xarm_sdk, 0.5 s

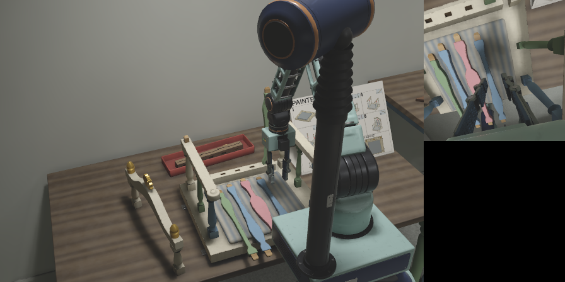R 442 -20 122, -5 0 -100, 0 -100 0, 38. Base. Camera -757 575 1169, 79 -24 -56, -32 -95 -5
arm.set_servo_cartesian([442.1, -20.0, 121.8, 179.9, 2.8, -0.1])
arm.set_gripper_position(234)
base.move(0.0, 0.0, 0.0)

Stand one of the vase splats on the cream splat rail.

arm.set_servo_cartesian([387.9, -3.5, 87.2, 180.0, 22.6, -0.1])
base.move(0.0, -0.1, 0.0)
